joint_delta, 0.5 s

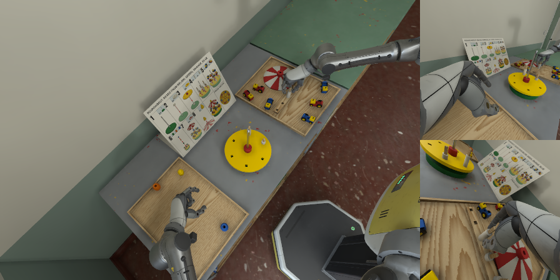R joints 28 69 -48 101 80 -36 -17, 607 -381 60, 3 4 -100, 71 70 5, 13, tips 15 30 134, 16 73 135, 7 47 80, -11 44 71. L joints 18 70 -26 105 115 -41 -8, 568 312 173, -15 -64 -75, -89 41 -18, 31, tips 13 -18 134, 17 -84 135, 7 -47 80, -11 -44 71. Torso joints 821. Base. Camera 340 355 1013, 38 -26 -89, -75 -65 -13

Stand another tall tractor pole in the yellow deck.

R499499500500497501501490t501507500i501491500m500500500r500500500 L500500500500500500500501t500500500i500500501m500500500r500500500 B500500500
